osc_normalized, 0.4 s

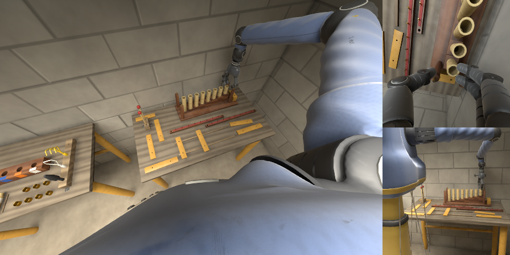R 849 -553 214, 0 0 -100, 97 24 0, 45, tips 0 -35 177, 15 33 178, -15 33 178. Base. Head -16 58. Camera 125 -27 924, 50 -14 -85, -28 -96 0

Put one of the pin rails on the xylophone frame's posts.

[-0.510, -0.056, -0.071, -0.001, 0.000, -0.112, 0.40, 0.000, 0.000, 0.000, 0.000, 0.000, 0.000, 0.000, 0.000, 0.000, 0.000, 0.000, 0.000, 0.000, 0.000]
